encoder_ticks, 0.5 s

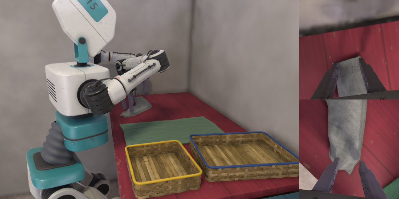R joints 111 -5 -97 96 -76 78 -98, 345 110 46, 10 3 -99, 29 -96 0, 48. L joints 109 41 -114 71 96 -86 94, 580 366 45, 7 18 -98, 93 -38 0, 48. Torso joints 202. Base. Camera -214 -953 474, 53 79 -30, 83 -56 0
3306,1992,940,3136,1181,2940,931,48,3291,2520,756,2853,3141,1070,3120,48,202,0,0,2048

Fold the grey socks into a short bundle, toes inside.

3348,2076,970,3190,1221,2976,914,48,3343,2554,776,2958,3166,1046,2957,44,202,0,0,2048
